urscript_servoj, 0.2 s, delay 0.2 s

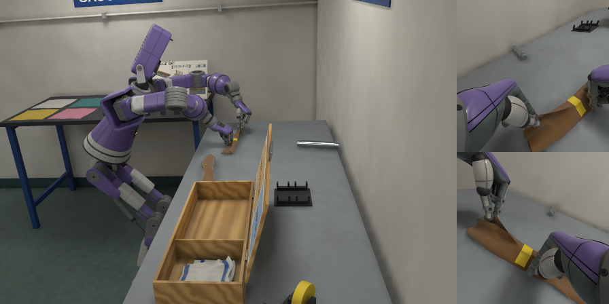R joints 139 28 -123 118 -135 59 -62, 525 -22 874, 6 21 -98, 100 -7 5, 0, tips 8 53 121, 19 39 120, 6 47 65, -10 43 56. L joints 123 45 -94 92 92 -53 32, 586 109 920, -23 -24 -94, -93 35 13, 0, tips 15 -40 126, 16 -53 126, 6 -45 63, -11 -43 56. Torso joints 361. Base. Camera 795 -2041 1628, -12 92 -37, 99 11 -6
servoj([2.4184, 0.4918, -2.1500, 2.0628, -2.3623, 1.0261, -1.0809]) # right
rq_move(255) # right
set_thumb([0.008, 0.053, 0.121]) # right
set_index([0.019, 0.039, 0.120]) # right
set_middle([0.006, 0.047, 0.065]) # right
set_ring([-0.010, 0.043, 0.056]) # right
servoj([2.1460, 0.7921, -1.6477, 1.5994, 1.6011, -0.9272, 0.5643]) # left
rq_move(255) # left
set_thumb([0.015, -0.040, 0.126]) # left
set_index([0.016, -0.053, 0.126]) # left
set_middle([0.006, -0.045, 0.063]) # left
set_ring([-0.011, -0.043, 0.056]) # left
set_torso([0.361])
set_base([0.000, 0.000, 0.0000])

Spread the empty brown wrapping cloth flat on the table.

servoj([2.4158, 0.4913, -2.1514, 2.0612, -2.3631, 1.0253, -1.0804]) # right
set_thumb([0.018, 0.074, 0.109]) # right
set_index([0.023, 0.022, 0.109]) # right
set_middle([0.006, 0.045, 0.064]) # right
set_ring([-0.010, 0.043, 0.057]) # right
servoj([2.1361, 0.8156, -1.6451, 1.6086, 1.6027, -0.9237, 0.5476]) # left
set_thumb([0.019, -0.078, 0.108]) # left
set_index([0.024, -0.018, 0.107]) # left
set_middle([0.006, -0.045, 0.062]) # left
